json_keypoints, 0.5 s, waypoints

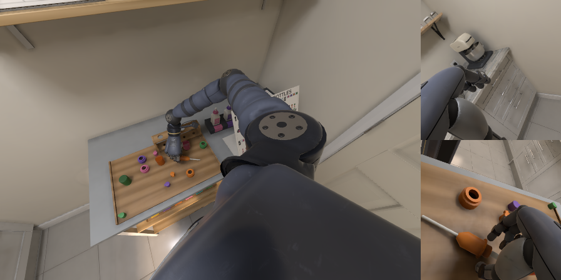R 432 -249 35, 0 0 -100, -54 84 0, 22, tips 15 20 125, 15 72 126, 6 43 74, -10 40 66, -21 39 60. L 429 420 386, 32 11 -94, -88 -32 -34, 96, tips 15 12 123, 21 -106 124, 4 -106 125, -13 -107 122, -28 -104 102. Base. Head -54 55. Camera 93 -58 701, 34 -46 -82, -81 -59 0
{"right": {"points": [432.4, -249.3, 154.9, 443.8, -266.7, 34.8, 421.1, -231.0, 34.9], "thumb": [15.2, 20.0, 124.8], "index": [15.5, 71.6, 125.7], "middle": [5.7, 43.1, 74.2], "ring": [-9.6, 40.0, 65.5], "little": [-21.0, 38.7, 59.9]}, "left": {"points": [390.6, 405.9, 498.6, 378.2, 401.1, 365.9, 480.6, 438.1, 405.7], "thumb": [15.1, 12.0, 123.1], "index": [21.1, -105.7, 124.2], "middle": [4.0, -106.2, 125.3], "ring": [-12.5, -106.9, 121.5], "little": [-28.1, -104.4, 102.2]}, "base": [0.0, 0.0, 0.000], "head": [-0.942, 0.961]}

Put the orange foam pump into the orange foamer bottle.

{"right": {"points": [432.8, -248.6, 150.9, 439.7, -260.5, 30.9, 425.1, -237.2, 30.9], "thumb": [15.1, 30.4, 124.9], "index": [15.4, 60.7, 125.8], "middle": [5.7, 43.2, 74.4], "ring": [-9.6, 40.0, 65.7], "little": [-21.1, 39.2, 59.5]}, "left": {"points": [390.9, 405.6, 497.9, 378.1, 401.3, 365.3, 480.8, 437.9, 404.9]}, "base": [0.0, 0.0, -0.001], "head": [-0.941, 0.961]}
